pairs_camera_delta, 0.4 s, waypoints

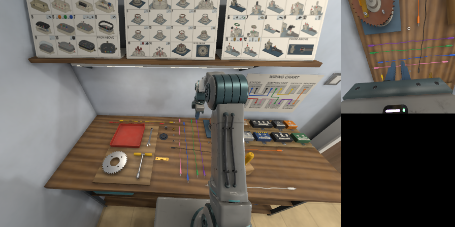R 178 20 829, 0 76 65, -6 65 -75, 14. Base. Head 2 41. Camera 760, 0 -75 -66

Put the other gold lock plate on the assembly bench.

position x=+145 y=-45 z=+63 rotation rx=+0.2 ry=+0.2 rz=+0.0 | base forward=+0 left=+0 turn_left=+0.0
